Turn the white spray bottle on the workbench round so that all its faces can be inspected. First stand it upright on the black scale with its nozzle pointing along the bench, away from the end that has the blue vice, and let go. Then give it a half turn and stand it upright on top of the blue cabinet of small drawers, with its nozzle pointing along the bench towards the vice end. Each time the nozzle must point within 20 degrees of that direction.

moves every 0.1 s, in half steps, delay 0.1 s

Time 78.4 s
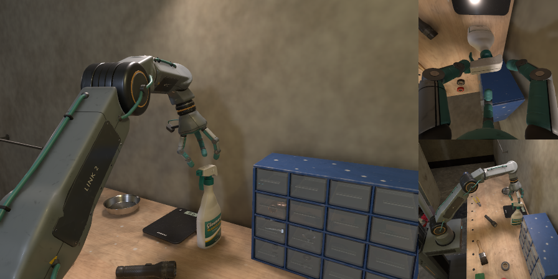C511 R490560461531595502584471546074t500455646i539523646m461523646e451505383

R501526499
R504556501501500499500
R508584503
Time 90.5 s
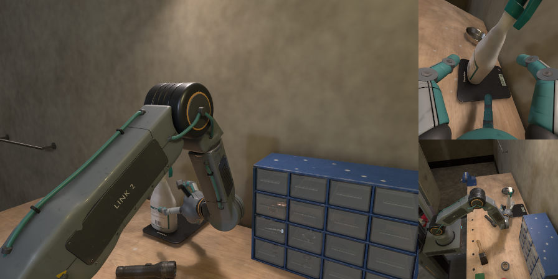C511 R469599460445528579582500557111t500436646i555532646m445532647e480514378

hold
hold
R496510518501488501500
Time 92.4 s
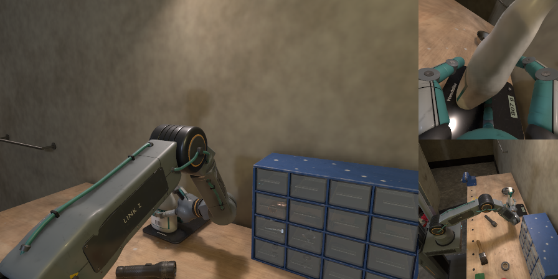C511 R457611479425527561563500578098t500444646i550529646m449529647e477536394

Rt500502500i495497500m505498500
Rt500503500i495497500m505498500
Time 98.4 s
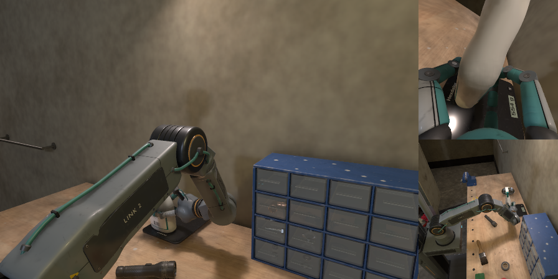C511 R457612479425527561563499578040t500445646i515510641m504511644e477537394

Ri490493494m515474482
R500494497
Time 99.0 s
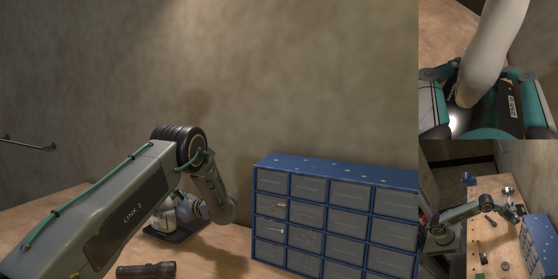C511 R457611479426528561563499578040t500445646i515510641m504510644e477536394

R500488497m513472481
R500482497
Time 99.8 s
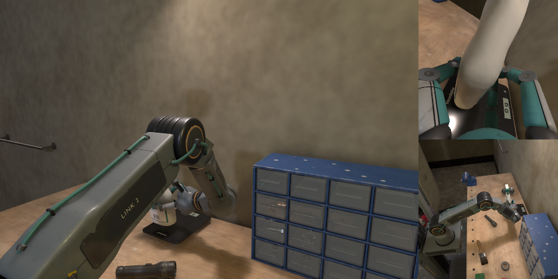C511 R457602479425527561563500578040t500445646i515510641m504510644e476530391

Rm511470482
R500492497
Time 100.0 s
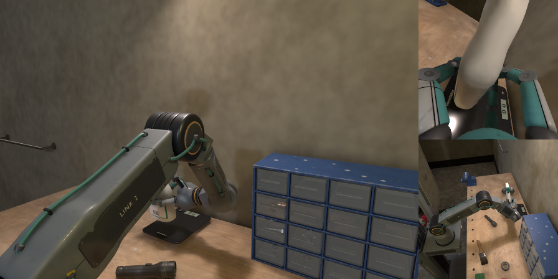C511 R457601479425527561563500578040t500445646i515510641m504510644e476529391

hold
hold
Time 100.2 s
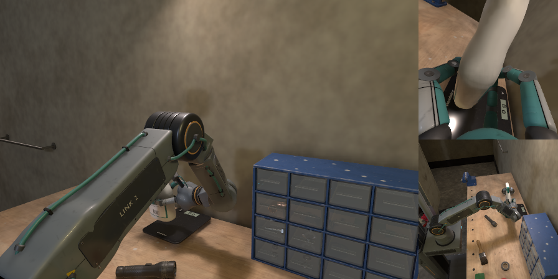C511 R457601479425527561563500578039t500444646i515510641m503510644e476529391

R518462490499514501500
R538430482499526501500
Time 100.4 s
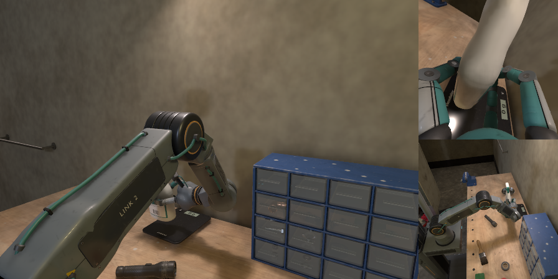C511 R457600479425527561563500577039t500444646i515510641m503509644e476528390

R557396472499540501500m510470483
R565382466499546501500
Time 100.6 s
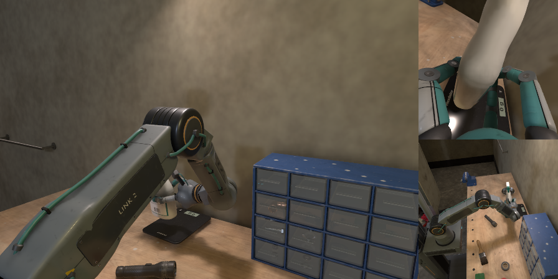C511 R460595478431527567569500572039t500444646i515509641m503509644e475520386

R569376467497548503500
R572372467499550504500t501531494i491495495m509469482
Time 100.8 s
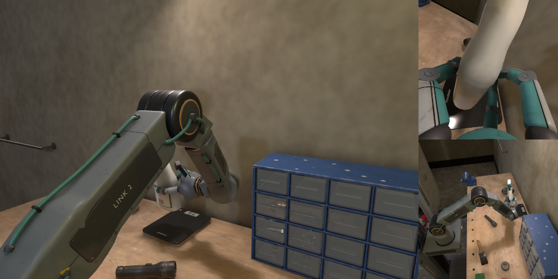C511 R464588476437527573576501565039t500444646i514509641m503509644e474515382

R575372467499550504500
R575372467500548503500i491493495m509469483
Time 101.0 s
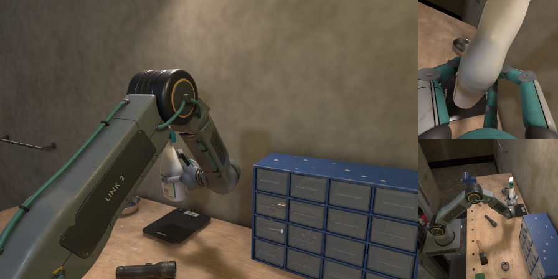C511 R471578474448527581584501554039t500444646i514510641m503509644e472507375

R576374469499548501500
R578376470499548501500t501532495i492495496
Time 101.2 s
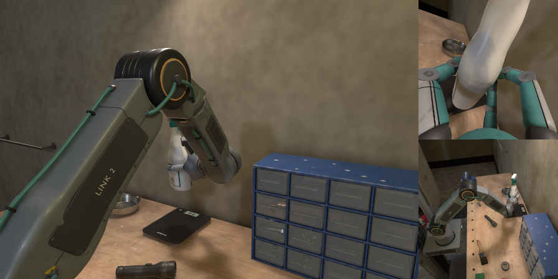C511 R477568472459527587591502542038t500443646i513509640m502509645e469499368

R581376470500548503500
R582378469500548503500
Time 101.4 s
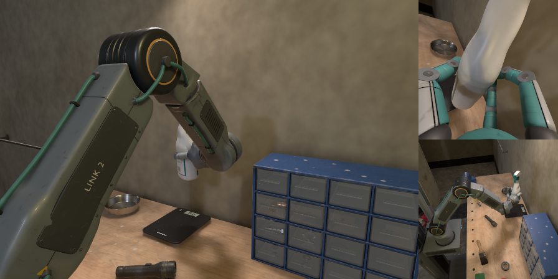C511 R485556470474528593597502526038t500443646i513509641m501508645e464490358

R585380469500546503500
R585382469500548503500
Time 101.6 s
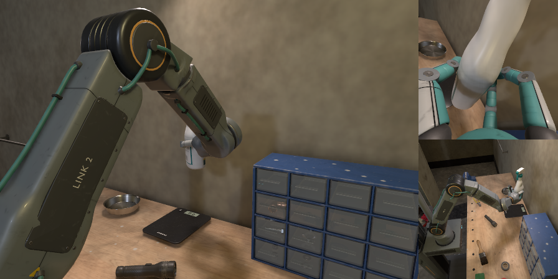C511 R491549468484528595599502516038t500443646i513509641m501508645e463488355

R589384467500548503500
R592386467500550503500
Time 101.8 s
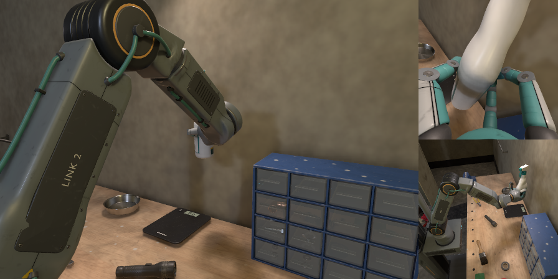C511 R500538465499528596600503500038t500443646i513509641m501508645e458483348

R593392466500550503500
R595396464501552501500
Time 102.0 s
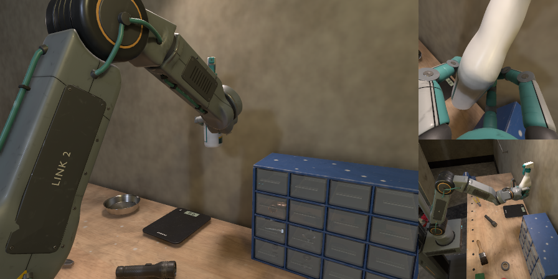C511 R506532463508529595599504490038t500443646i512509641m501508645e457482346

R593406463501552501500t501532495i494494496m510469483
R589416462501552501500
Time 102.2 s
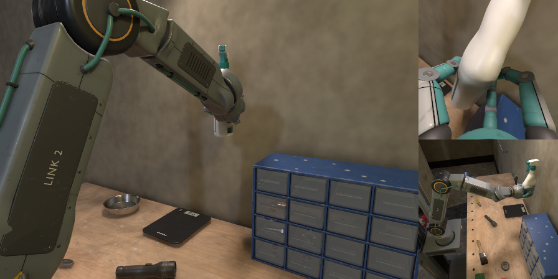C511 R516522460525529592596504473038t500443646i512509641m501508645e454480342

R586426462501552501500
R583438462503552500500
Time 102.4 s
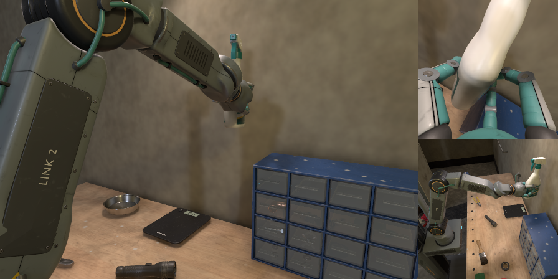C511 R521517458535529589593504463038t500443646i512509641m501508646e453480341

R578446462503552500500
R572456462503552500500e499502510
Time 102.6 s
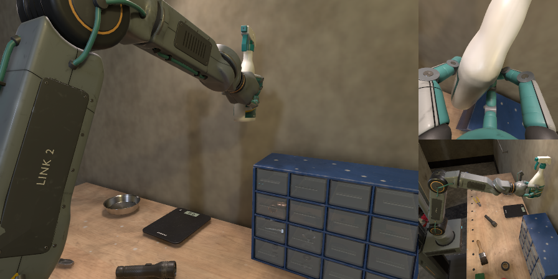C511 R529512455547529583586505450037t500443646i512509641m500508646e453479340

R566466462503552500500
R562480460501552501500
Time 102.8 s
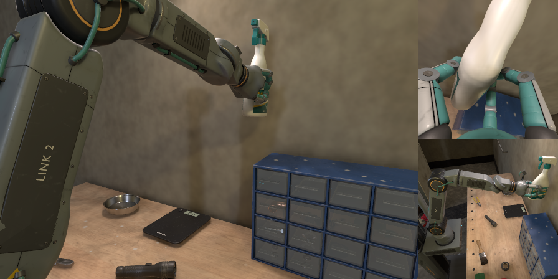C511 R535508452558528576578505438037t500443646i512509641m500508646e452478341

R559486460501552501500t501532495i495493496m510470483
R557490460503552500500
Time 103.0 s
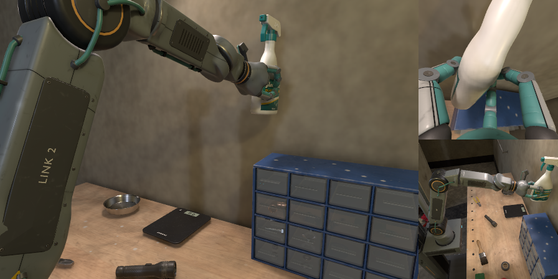C511 R541507448568528567569506428037t500443646i512509641m500508646e453480342

R552498459501552499500
R548504460501552499500
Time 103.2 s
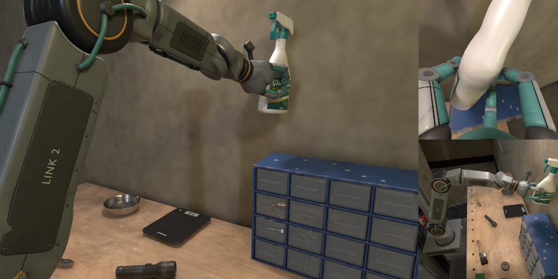C511 R547507444579528554555506416037t500443646i512509641m500508646e454481345

R545510460501552499500
R542516460501552499500t501532495i496492496
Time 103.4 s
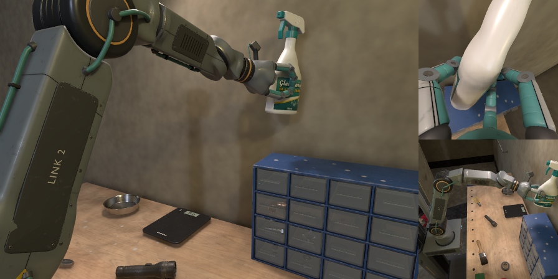C511 R550507441585528545545506411037t500443646i512509641m500508646e454482347

R540522460503552497500
R535526459503552497500
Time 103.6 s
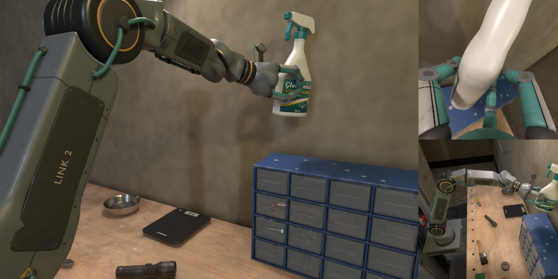C511 R554508438590528533532507405037t500443646i512509641m500508646e456484351

R534528458503552497500
R532532459500552497500
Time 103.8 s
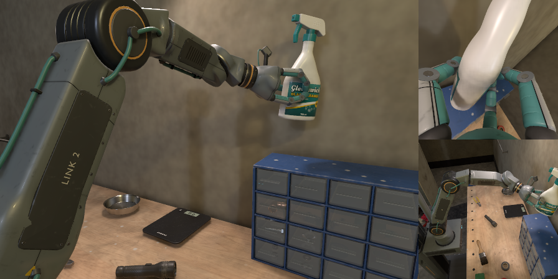C511 R557511434594528519518507402037t500443646i512509641m500508646e457486355

R530538459500552497500
R527542459500552497500
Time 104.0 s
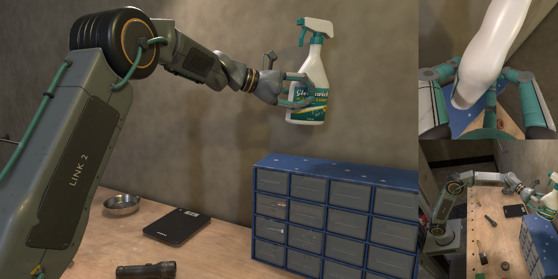C511 R561514429596527502500507400037t500443646i512509641m500508646e461491362

R525546458501552496500
R525552458501552496500t501532495i497491496m510471483
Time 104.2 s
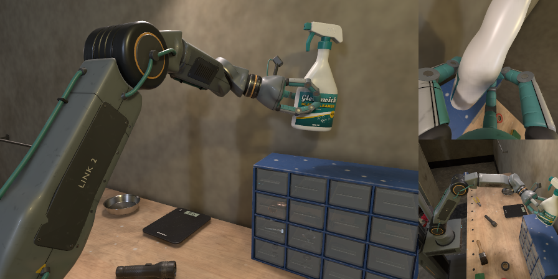C511 R563517427596527492489507401037t500443646i512509641m500508646e462493364

R523560458501550496500
R521568459501550499500
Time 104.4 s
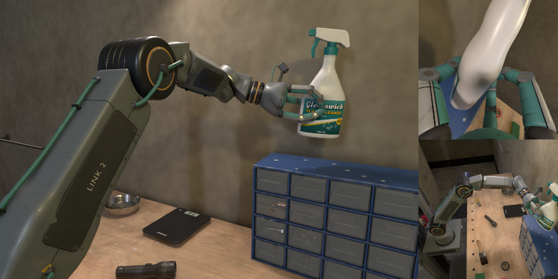C511 R565521423594526478475508403037t500443646i512509641m500508646e466498369

R517572463501544499500
R513572470500536497500
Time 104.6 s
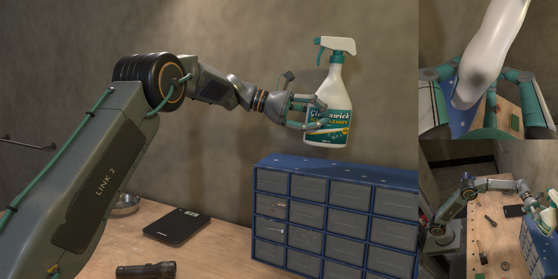C511 R567527420590526465462508408037t500443646i512509641m501508646e469503374

R507564479500522497500
R501552487
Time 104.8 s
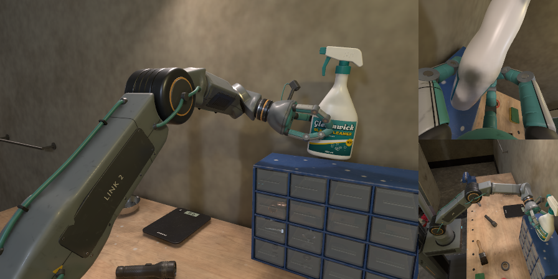C511 R568535416585526454450508414037t500443646i513509641m501508646e474511379

R499536493
R497524497
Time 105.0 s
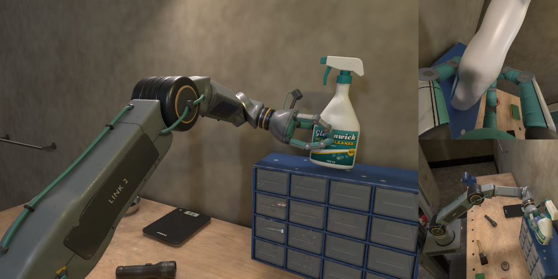C511 R568538416584525452448508415037t500443646i512509641m501508646e474512380

R499514499
R499506499
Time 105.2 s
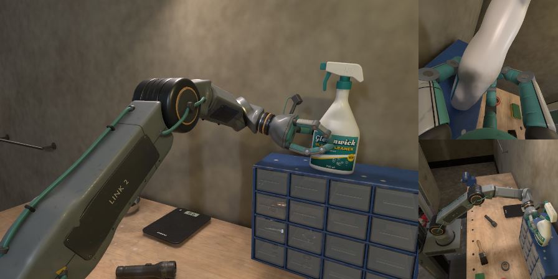C511 R568541415584525451448508415037t500443646i513509641m501508646e474512380

Rt501533495i497490496m509472485
hold
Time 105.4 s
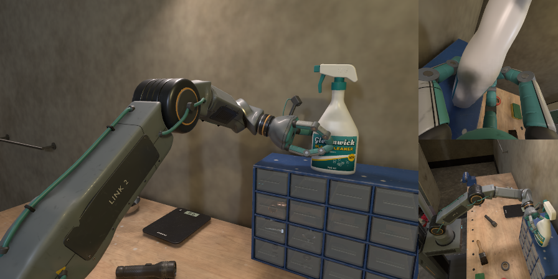C511 R568542415584525451448509415038t500442646i513508640m501508645e474513380

hold
R500502497501500499500t501519499i498495498m506486493
